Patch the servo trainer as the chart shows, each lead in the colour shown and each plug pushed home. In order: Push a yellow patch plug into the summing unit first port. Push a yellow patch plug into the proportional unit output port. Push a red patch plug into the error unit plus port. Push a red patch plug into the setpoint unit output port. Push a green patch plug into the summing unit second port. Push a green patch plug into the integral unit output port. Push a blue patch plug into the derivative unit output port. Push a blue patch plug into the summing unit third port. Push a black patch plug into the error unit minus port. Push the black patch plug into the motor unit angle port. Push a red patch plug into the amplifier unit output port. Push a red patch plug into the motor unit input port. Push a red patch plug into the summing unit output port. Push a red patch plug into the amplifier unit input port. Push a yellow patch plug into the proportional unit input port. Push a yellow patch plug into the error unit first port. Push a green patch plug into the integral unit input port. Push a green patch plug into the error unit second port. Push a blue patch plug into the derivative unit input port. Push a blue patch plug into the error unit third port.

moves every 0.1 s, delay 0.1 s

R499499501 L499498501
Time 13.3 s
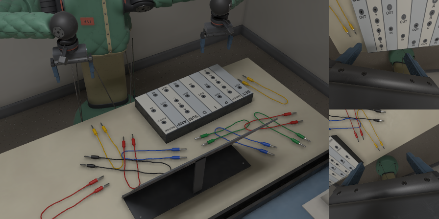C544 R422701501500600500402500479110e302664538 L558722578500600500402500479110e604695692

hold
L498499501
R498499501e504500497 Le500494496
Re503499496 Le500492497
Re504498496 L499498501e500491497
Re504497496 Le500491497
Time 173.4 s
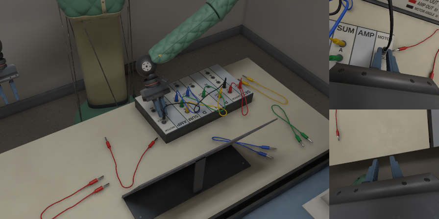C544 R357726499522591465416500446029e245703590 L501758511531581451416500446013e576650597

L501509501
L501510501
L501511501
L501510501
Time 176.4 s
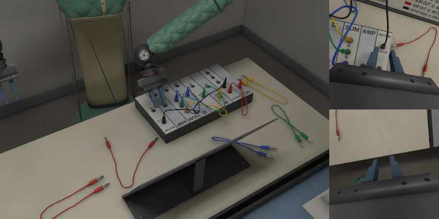C544 R357726499522591465416500446029e245704590 L498746517529583452414500449029e578643600

L495466497518515508500
L492470488519516508500
L490479478520516507500
L488486471520516506500
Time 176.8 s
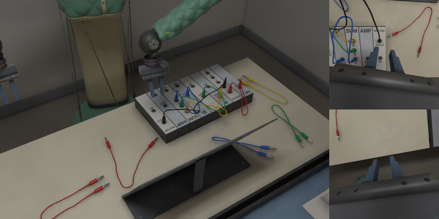C544 R357726499522591465416500446029e245704590 L495733515512594469406501467029e579631604

L488495469520516505500
L490501470520516504500
L491507472520516502500e462515456
L491512473520516501500e455518452
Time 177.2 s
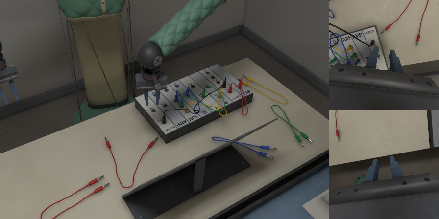C544 R357726498522591465416500446029e245704590 L490731499500600502400500494029e569631592

L492519478519515499500
L492525481520516498500
L494529486520516497500
L496531490519516496500
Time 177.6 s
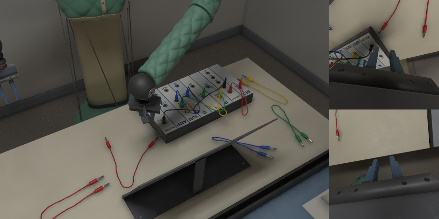C544 R357726499522591465416500446029e245704590 L486741489506595532402500518029e550639573

L498532493518516494500e440534463
L498533494518516492500
L499533496518516491500
L500534498516515491500
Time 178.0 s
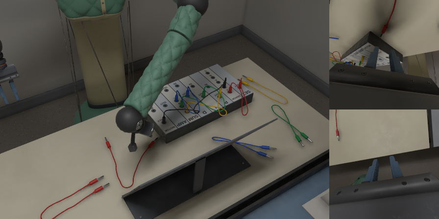C544 R357726499522591465416500446029e245703590 L484755485524581554409499541029e528652559

L503529501510510493500
L504524504505506496500e468529492
L505514505e480519495
L502504503e484513495
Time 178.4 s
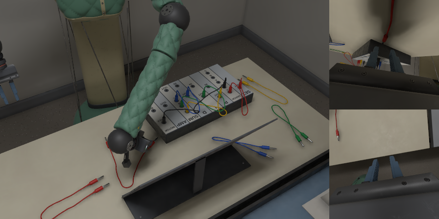C544 R357726498522591465416500446029e245704590 L484767485536570561415499552029e512666553

hold
hold
L503507505
L506514510500501499500
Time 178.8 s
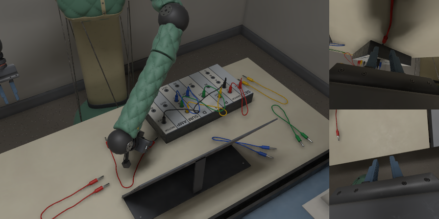C544 R357726499522591465416500446029e245704590 L485769486537570561415500553029e511666553

L508517512
L507516511500501500500
L506513510500501500500
L504510508
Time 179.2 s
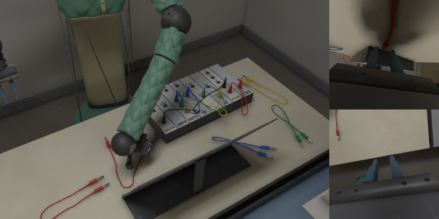C544 R358726499522591465416500446029e245704590 L487777490539569561416500554029e513670554

L503506506
L503504504
hold
L501500502
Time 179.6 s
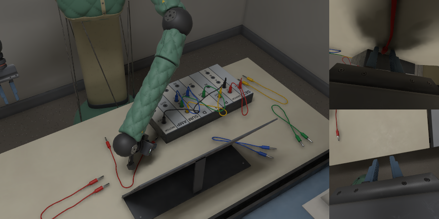C544 R357726499522591465416500446029e245704590 L489780492539569561416500554029e514672555

L501499502500501500471
hold
hold
hold
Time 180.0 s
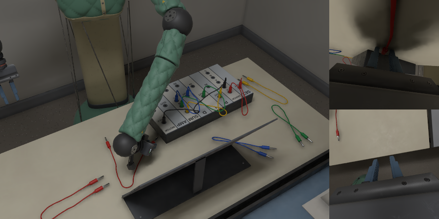C544 R357726499522591465416500446029e245704590 L489780492540569560416500555015e515672555

hold
hold
hold
hold
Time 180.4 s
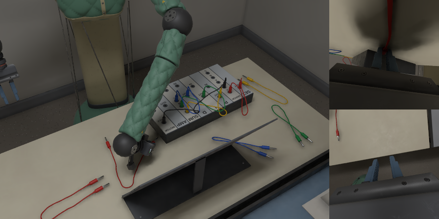C544 R357726499522591465416500446029e245704590 L489780492540569560416500555012e515672555

hold
L500487502e493497498
L501474503498499500500e501486498
L502464505494495503500e519477505
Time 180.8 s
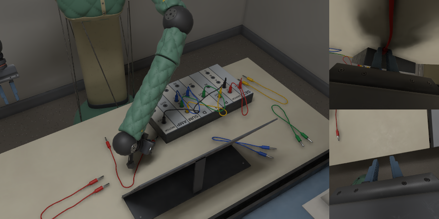C544 R357726499522591465416500446029e245704590 L489778492540569560416500555013e515670555

L502462508489490507500e533475510
L503462508485487509500e542471518
L503463509482486509500
L503461510481485508500
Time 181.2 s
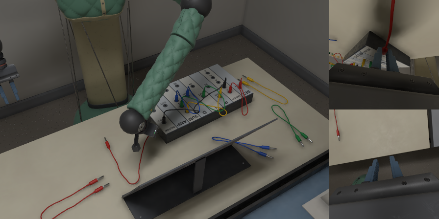C544 R358726499522591465416500446029e245704590 L489763494527580553410501544013e532655561

L503463512481485508500
L504463512480484506500e543477533
L505464514480484505500e539475534
L508466516480485504500
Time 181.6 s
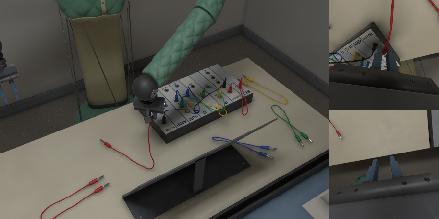C544 R357726499522591465416500446029e245704590 L491745499507596526402502519013e555641576

L512469518479486503500
L518475521479485501500
L522483524480485500500
L523492528479485499500
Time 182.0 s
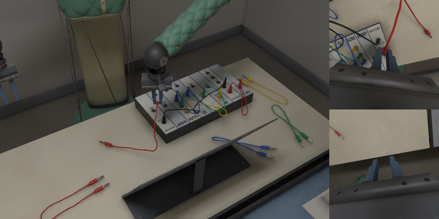C544 R357726499522591465416500446029e245704590 L497733508502600496400502496013e573632595

L520499531480486498500e526501538
L514502534480486496500e520504531
L506503536481486495500e515510523
L501506536481485494500e510516513
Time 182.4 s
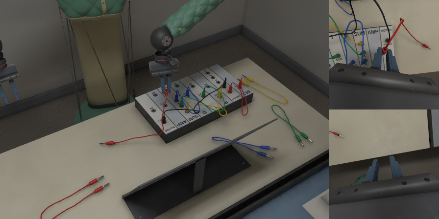C544 R358726499522591465416500446029e245704590 L504733521510594466403501474013e586631615

L498510535480485493500e505522503
L497519528480485491500e497528487
L497527520482486491500
L496531512487489493500e491545478
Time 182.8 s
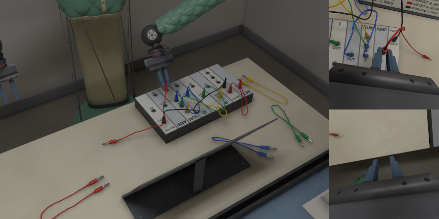C544 R357726499522591465416500446029e245704590 L504738534527581447410501456013e589640618

L498530506492494496500e492542486
L500524503e493528491
L500516502499500499500e494515492
L501508502
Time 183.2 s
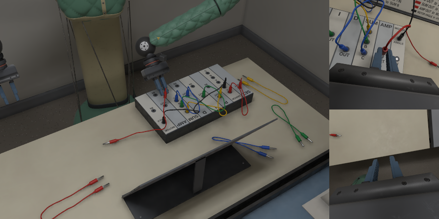C544 R358727498522591465416500446029e245704590 L502752537538571441416500446013e586655612

hold
hold
hold
L501500500496500500500
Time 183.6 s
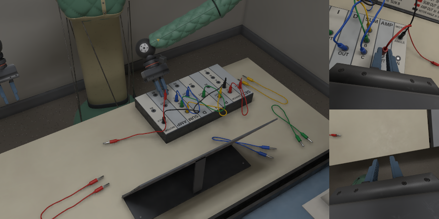C544 R357726499522591465416500446029e245704590 L502753537538571441416501446013e586657611

L501501500493500499500
L501501502494500499500
L500502502
L500504501
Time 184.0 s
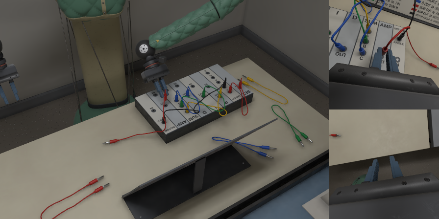C544 R357726499522591465416500446029e245704590 L503754537539566436416497446013e586659612

L501504501
L501505501
L500506501e495502493
L500504502
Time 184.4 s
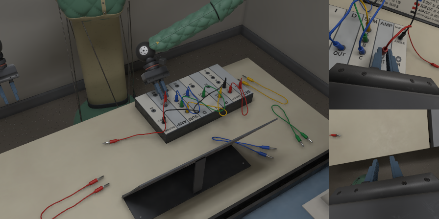C544 R357726499522591465416500446029e245704590 L503756537539565435416498446013e586661611

hold
hold
hold
L501504501
L501509501
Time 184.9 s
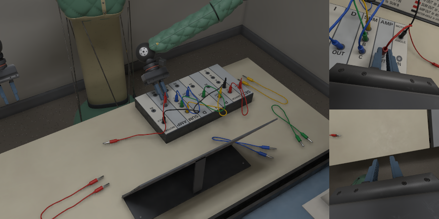C544 R357726499522591465416500446029e245704590 L502757537539566436416497446013e585661610

L500510501
L500511501
L501510501
L501511500501500501500
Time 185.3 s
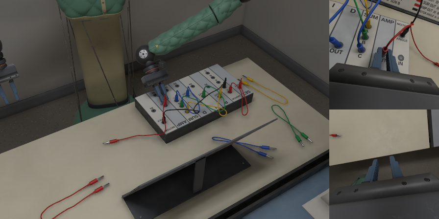C544 R357726499522591465416500446029e245704590 L502761537540565435416498446013e584664610

L501510500e497503495
L501508501e495503494
L501506501
hold
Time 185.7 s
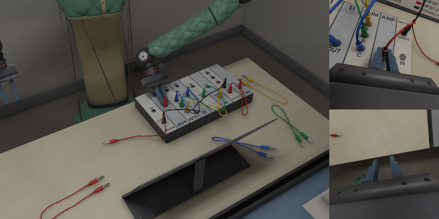C544 R357726499522591465416500446029e245704590 L502763537540565435416498446013e583665609

L501502501
L501499501
L500498501
hold
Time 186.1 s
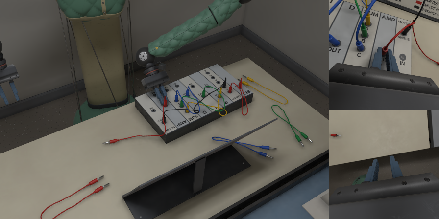C544 R358727498522591465416500446029e245704590 L503763537540566436416498446013e584665609

hold
hold
L500498501500500500517
hold
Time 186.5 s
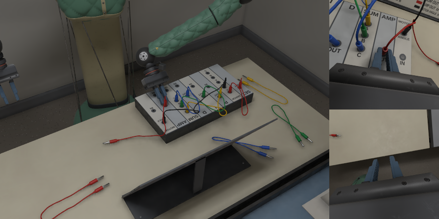C544 R358726499522591465416500446029e245704590 L503763537540566436416498446013e584664609

hold
hold
hold
hold
L497487507
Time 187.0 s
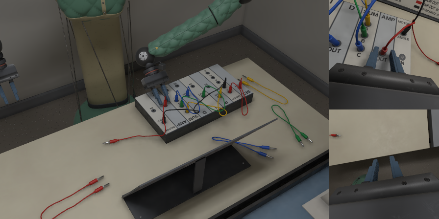C544 R357726499522591465416500446029e245704590 L502763537540566436416498446030e584664609

L494474513e502490502
L491461517500499501500e504482503
L491455517502497502500e504478503
L492454512508492506500e503475502
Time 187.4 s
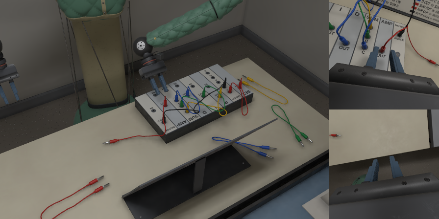C544 R358726499522591465416500446029e245704590 L499750542539567437417497445030e585660611

L492458504514487511500e500476498
Re505504495 L487467493516485513500e493481489
Re504504495 L482475483516484515500e488487480
Re504504496 L478482475515483516500e484493476
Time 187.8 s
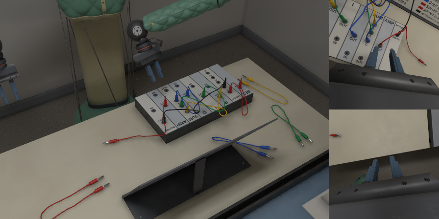C544 R357726499522591465416500446029e245704590 L494734542537583459429497430030e585650610

L476488472514484517500
L475493471512484518500
L477496472511484518500
L477499470510484519500
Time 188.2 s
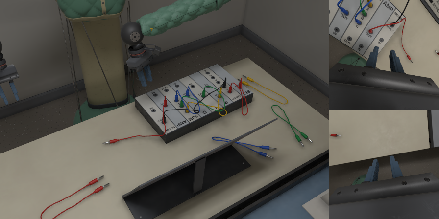C544 R357726498522591465416500446029e245704590 L483730529521597485449498414030e579649601

L477502469509485519500e486516482
L477506470507485520500
L477510471506484521500
L479516473505484521500
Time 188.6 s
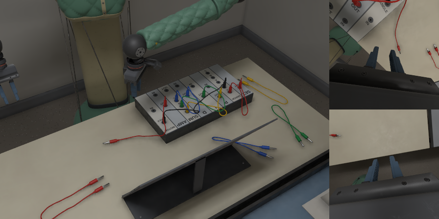C544 R357726499522591465416500446029e245704590 L473732515493600501472499404030e574655595

L481521476503484521500
L485528481502485521500
L488532485501485521500e499540508
L490536489499484521500e501542513
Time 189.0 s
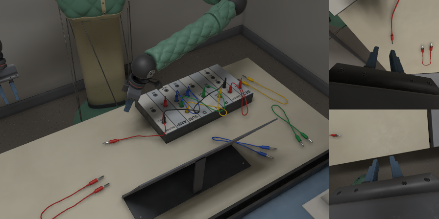C544 R357726499522591465416500446029e245703590 L464742505462592501496500400030e572670594

L492537492498484521500e502545518
L492539494497485521500e500549520
L491538494496486520500e497548519
L491534495496489514500
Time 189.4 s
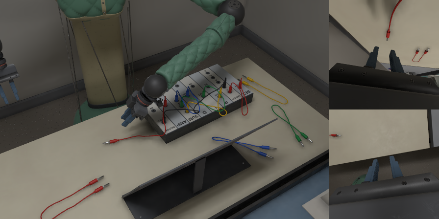C544 R357726499522591465416500446029e245703590 L460758500436576488519501402030e573688602

L492527497497494507500
L495516500
hold
hold
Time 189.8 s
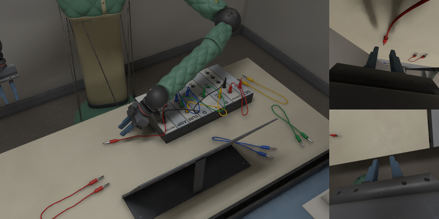C544 R357726498522591465416500446029e245703590 L457768498430569481527500404030e572699606

hold
L495507499500499500500
L488515497
L485518497500499500500
